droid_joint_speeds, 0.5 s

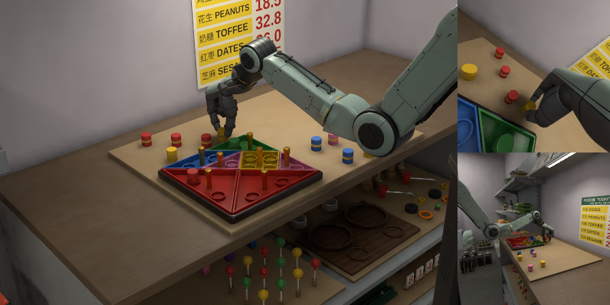R joints -47 26 86 -7 -73 10, 543 495 48, 3 2 -100, 80 60 4, 11, tips 19 34 149, 21 75 150, 8 53 86, -13 48 76. Torso joints 676. Base. Camera -898 451 726, 89 2 -46, 0 -100 -4

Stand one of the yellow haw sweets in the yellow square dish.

[-0.02, -0.02, 0.26, -0.04, -0.25, 0.03, 1.00, 0.000, 0.003, 0.000, 0.000, -0.002, -0.001, 0.000, 0.000, -0.010, 0.000, 0.001, -0.006, 0.000, 0.000, 0.000, 0.000]
